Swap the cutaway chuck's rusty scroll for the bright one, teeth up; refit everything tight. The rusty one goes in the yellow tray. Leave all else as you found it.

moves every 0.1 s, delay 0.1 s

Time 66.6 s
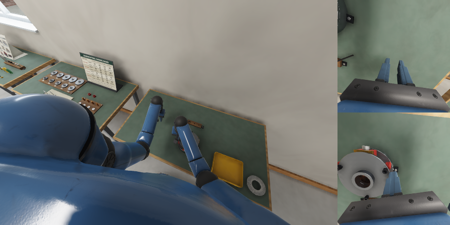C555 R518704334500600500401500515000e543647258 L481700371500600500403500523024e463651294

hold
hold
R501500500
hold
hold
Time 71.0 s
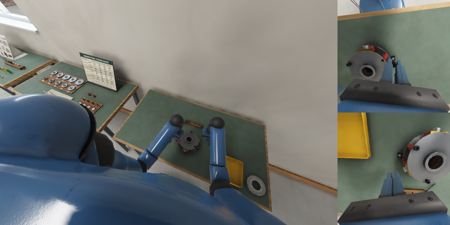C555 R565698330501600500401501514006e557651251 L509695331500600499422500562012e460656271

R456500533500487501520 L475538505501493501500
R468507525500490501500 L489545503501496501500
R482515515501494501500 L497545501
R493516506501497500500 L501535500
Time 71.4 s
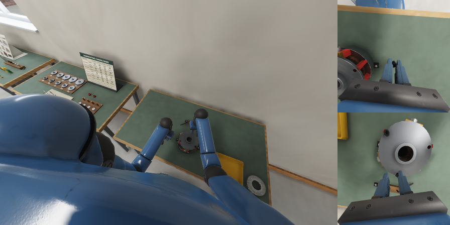C555 R547699343500600499400500495026e552645264 L497710333500600500414500551012e456656265

R499511501 L501524499
R500505499 L500515499
R500502499500500501474 L500509499500500500514
R500500500 L500504500
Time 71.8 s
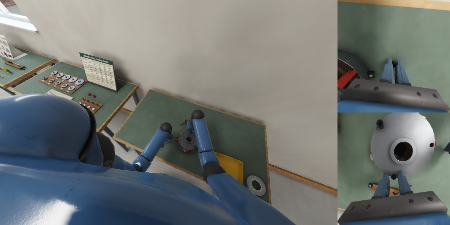C555 R545704345500600500400500492026e551645265 L496722333500600500414500551012e455656265

hold
hold
hold
hold
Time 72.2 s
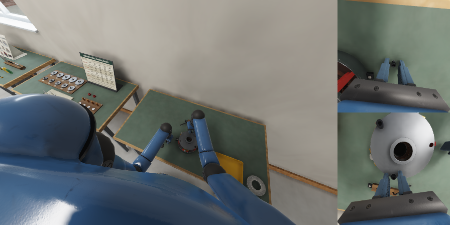C555 R545704345500600500400500492017e551645265 L496723333500600500414500551026e456656265

hold
hold
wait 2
R500497500
R500494500
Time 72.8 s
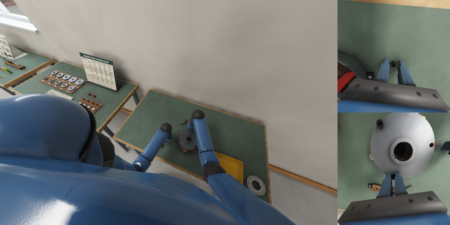C555 R545704345500600500400500492012e551645265 L496723333500600500414500551026e456656265

R500493500
R500492500 L500499500
R500488499 L500492500
R501484496500501499500 L500482500
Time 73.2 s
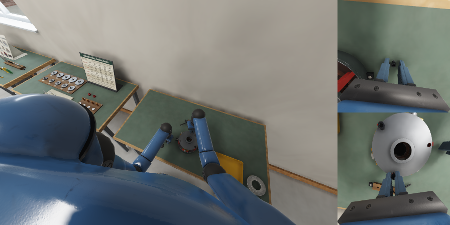C555 R545701345500600500400500492012e551645265 L496723333500600500414500551026e456656265

R505484484500502499500 L500467500
R510487469500503500500 L503455499500501500500
R515493455500505500500 L513454495500504500500
R518497445500506500500 L526459490500508500500
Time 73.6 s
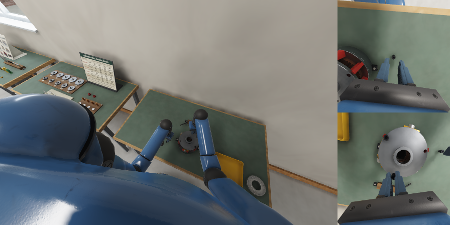C555 R547695338500600500400500495012e552648258 L497710333500600500414500551026e456656265

R520500441499507500500 L542473486500512500500
R520502442499507500500 L554488483500516500500
R519509443499506500500 L560497481499517500500
R518517445499506500500 L560500481499517500500
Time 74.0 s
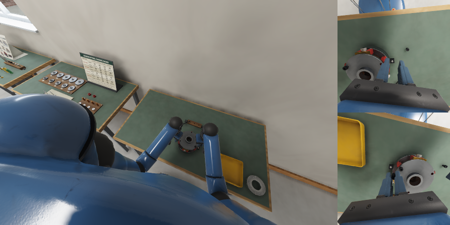C555 R555694313500600500400500505012e554655236 L514697328500600501425500566026e460656271

R516527450500506500500 L560500481500518500500
R514535456500505500500 L558501481500517499500
R512541465500504500500 L545507485499513499500
R508542475500503499500 L530514490499509499500
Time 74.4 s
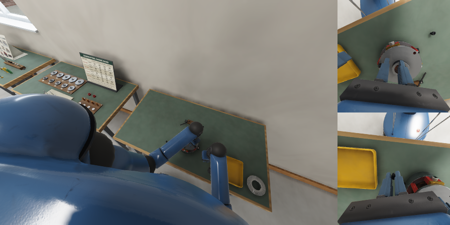C555 R562705291500600500401500514012e553655212 L540697319499600500445499583026e474653277

R503534488 L515516496500505499500
R501524497 L504513500
R500516500 L499508500
R499509500500500500514 L499503500500500500474
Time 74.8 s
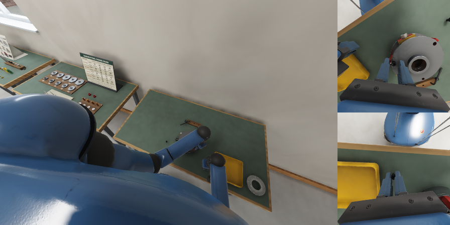C555 R565721284500600500401500516012e551654206 L548703316500600500452500588026e478652278

R499504500
hold
hold
hold
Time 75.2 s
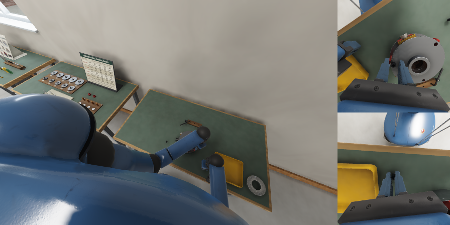C555 R565723284500600500401500516012e552654206 L548704316500600500452500588026e478652278

hold
hold
hold
L500497500
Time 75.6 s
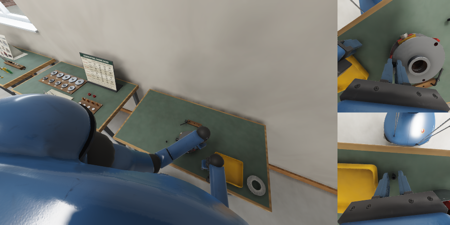C555 R565723284500600500401500516026e552654206 L548704316500600500452500588012e478652278

L500494500
L500492500
R500499500 L500492500
R500492500 L499488500
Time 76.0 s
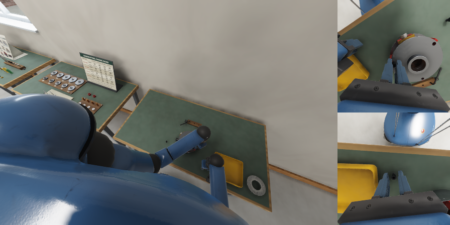C555 R565723284500600500401500516026e551654206 L548702316500600500452500588012e478652278

R499484502500499500500 L496485501500499500500
R495472509500496500500 L484484503500495500500
R490461517500493500500 L469487506500491500500
R484458527500488500500 L454492510500487500500
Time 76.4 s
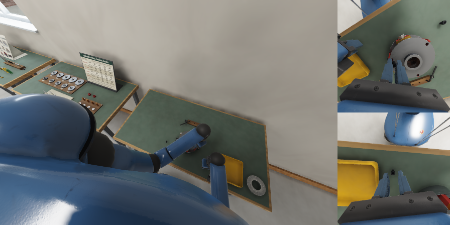C555 R564716286500600500401500514026e552654207 L545696317500600500449500586012e477652278

R478461536500484500493 L444498512500484500500
R474470543500481500500 L440500513500483500500
R472480547499479500484 L440502513500483501500
R471489550499479501500 L442508512500483501500
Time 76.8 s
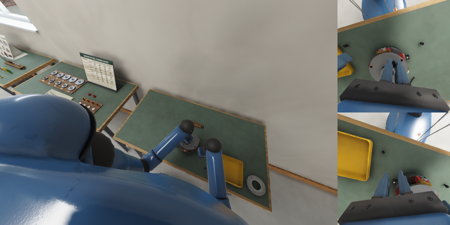C555 R555700301501600501400501490023e554656222 L522694322501600500431501572012e463655272

R471495550500478501496 L445516512500483501500
R473497547501479500500 L449527511500485501500
R475498542501481500495 L455537509500487501500
R481499531500486501500 L465543507501490500500
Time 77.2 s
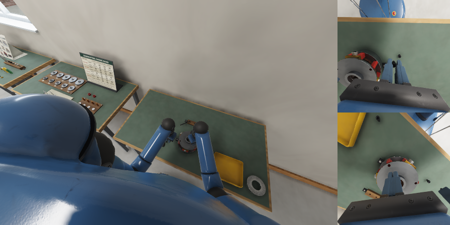C555 R542696323501600500409500458002e551653245 L498701327500600499415501553012e453656262

R489499519500492501500 L476543505501493500500
R496499508501496500500 L488535502
R500500502 L497525500
L500516500
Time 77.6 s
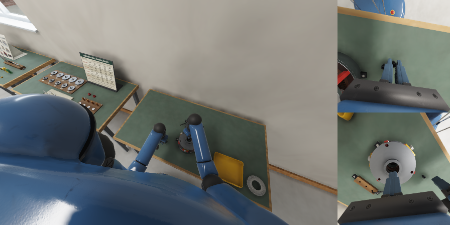C555 R537696332500600500416500445000e549650254 L487718329501600499410501543012e452655257

L501509500500500500514
L500504500
hold
hold
